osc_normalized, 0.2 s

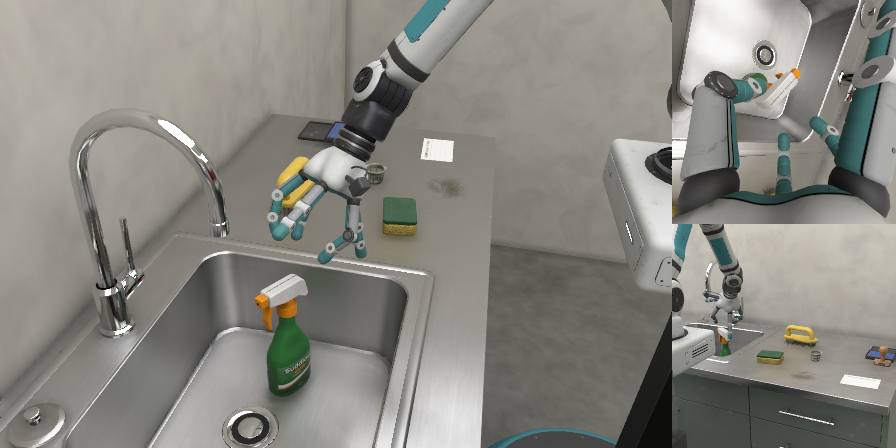R 618 169 118, 36 45 -82, 86 -50 10, 72, tips 0 -44 147, 113 -36 129, 26 36 147, -26 36 146, -112 -36 131. Camera 396 866 607, 20 -82 -53, -97 -25 1

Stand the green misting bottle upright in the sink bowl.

[-0.064, -0.082, 0.248, 0.000, 0.000, 0.000, 0.07, 0.000, 0.000, 0.000, 0.000, 0.000, 0.000, 0.000, 0.000, 0.000, 0.000, 0.000, 0.000, -0.006, -0.005, -0.008]
